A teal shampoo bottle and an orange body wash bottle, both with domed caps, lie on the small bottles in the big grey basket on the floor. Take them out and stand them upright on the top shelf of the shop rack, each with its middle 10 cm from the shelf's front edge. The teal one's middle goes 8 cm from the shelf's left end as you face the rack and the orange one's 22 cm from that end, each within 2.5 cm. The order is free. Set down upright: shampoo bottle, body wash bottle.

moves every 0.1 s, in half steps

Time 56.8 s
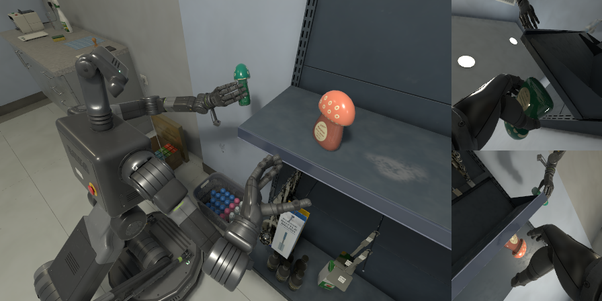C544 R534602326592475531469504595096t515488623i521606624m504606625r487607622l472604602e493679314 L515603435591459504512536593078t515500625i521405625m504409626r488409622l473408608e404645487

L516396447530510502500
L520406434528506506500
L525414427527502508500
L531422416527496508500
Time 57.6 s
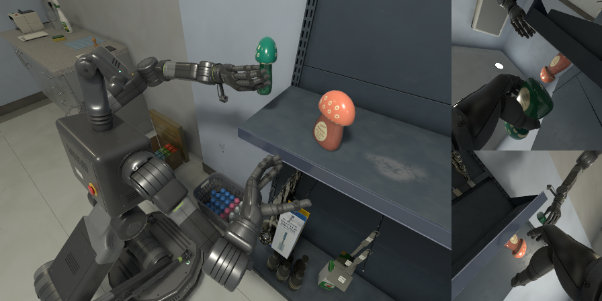C544 R534602326592475531469504595096t515488623i521606624m504606625r487607622l472604602e493679314 L529573403595471492509502600078t515499625i522405625m504409626r488409622l473408608e420599473

L538494426514488506500
L536512442510492505500
L531524457506494503500
L523534475501496501500
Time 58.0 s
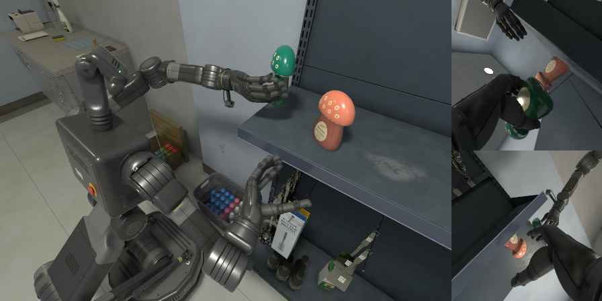C544 R534602326592475531469504595096t515488623i521606624m504606625r487607622l472604602e493679314 L537576390597475497502495600078t515499625i522405625m504409626r488409622l473408608e428597461

L515532486501498501500
L506518495
hold
hold
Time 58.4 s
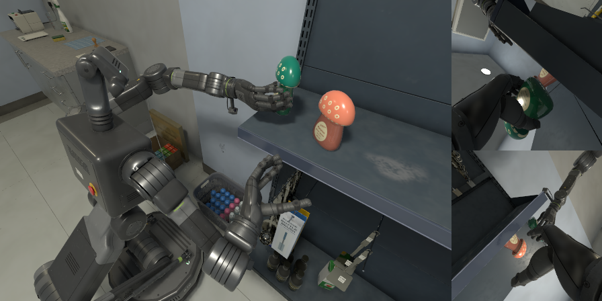C544 R534602326592475531469504595096t515488623i521606624m504606625r487607622l472604602e493679314 L539580388597475498501494600078t515499625i522405625m504409626r488409622l473408608e430601459

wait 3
L494496500
L492494500
hold
hold
